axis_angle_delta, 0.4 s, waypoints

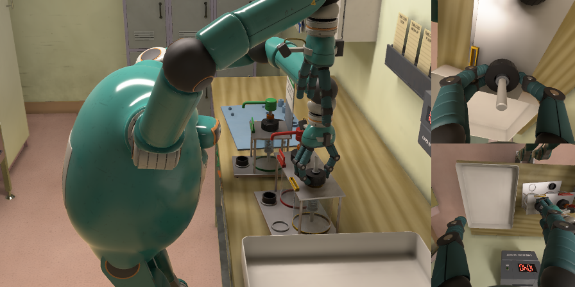R 342 -352 449, 0 0 -100, 0 100 0, 126, tips 0 -75 146, 12 74 147, -12 74 147. L 428 -146 167, 0 -2 -100, 96 26 0, 45, tips 0 31 145, 12 -31 146, -12 -32 146. Base. Camera 1 -1374 868, 12 89 -43, 99 -13 0

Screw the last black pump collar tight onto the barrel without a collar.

right position: -0.1 0.1 0.0
left position: 0.0 0.2 0.0; rotation: 0.01 -0.02 -1.00 48.7; gripper: 3.0; thumb: 0.0 -3.1 -1.2; index: 0.0 2.5 -0.7; middle: 0.0 2.7 -0.8
